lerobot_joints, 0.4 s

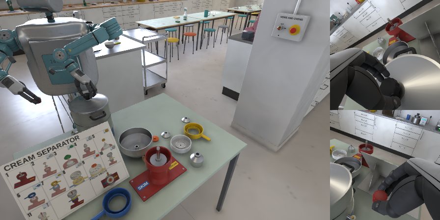R joints 52 39 -33 111 70 -78 39, 482 -120 361, -17 47 -87, 94 35 0, 20, tips 15 28 125, 21 63 126, 5 63 125. L joints 111 14 -112 112 76 -97 143, 432 94 304, 0 0 -100, -68 -73 0, 44, tips 15 -17 124, 21 -76 125, 4 -76 125. Torso joints 384. Base. Camera 1406 126 824, -75 33 -57, 40 92 0
{"right_j1.pos": 52.2, "right_j2.pos": 39.1, "right_j3.pos": -33.0, "right_j4.pos": 110.9, "right_j5.pos": 69.7, "right_j6.pos": -77.6, "right_j7.pos": 38.8, "right_grip.pos": 21, "right_thumb_x.pos": 15.3, "right_thumb_y.pos": 28.1, "right_thumb_z.pos": 124.7, "right_index_x.pos": 21.0, "right_index_y.pos": 62.8, "right_index_z.pos": 125.9, "right_middle_x.pos": 5.2, "right_middle_y.pos": 63.2, "right_middle_z.pos": 125.2, "left_j1.pos": 110.8, "left_j2.pos": 14.3, "left_j3.pos": -111.8, "left_j4.pos": 112.3, "left_j5.pos": 76.1, "left_j6.pos": -97.4, "left_j7.pos": 143.3, "left_grip.pos": 46, "left_thumb_x.pos": 15.2, "left_thumb_y.pos": -17.0, "left_thumb_z.pos": 124.1, "left_index_x.pos": 21.3, "left_index_y.pos": -76.1, "left_index_z.pos": 125.2, "left_middle_x.pos": 4.0, "left_middle_y.pos": -76.5, "left_middle_z.pos": 125.5, "t1.pos": 384.3, "forward.pos": 0.0, "left.pos": 0.0, "turn_left.pos": 0.0}

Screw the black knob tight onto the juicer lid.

{"right_j1.pos": 52.2, "right_j2.pos": 39.1, "right_j3.pos": -33.0, "right_j4.pos": 110.9, "right_j5.pos": 69.7, "right_j6.pos": -77.6, "right_j7.pos": 38.8, "right_grip.pos": 5, "right_thumb_x.pos": 17.5, "right_thumb_y.pos": 45.1, "right_thumb_z.pos": 119.8, "right_index_x.pos": 20.4, "right_index_y.pos": 49.9, "right_index_z.pos": 121.8, "right_middle_x.pos": 5.4, "right_middle_y.pos": 58.4, "right_middle_z.pos": 123.4, "left_j1.pos": 110.9, "left_j2.pos": 14.6, "left_j3.pos": -112.0, "left_j4.pos": 112.7, "left_j5.pos": 75.7, "left_j6.pos": -97.0, "left_j7.pos": 142.6, "left_grip.pos": 36, "left_thumb_x.pos": 15.2, "left_thumb_y.pos": -22.0, "left_thumb_z.pos": 124.1, "left_index_x.pos": 21.3, "left_index_y.pos": -71.1, "left_index_z.pos": 125.2, "left_middle_x.pos": 4.0, "left_middle_y.pos": -71.5, "left_middle_z.pos": 125.5, "t1.pos": 384.3, "forward.pos": -0.1, "left.pos": 0.2, "turn_left.pos": 0.0}
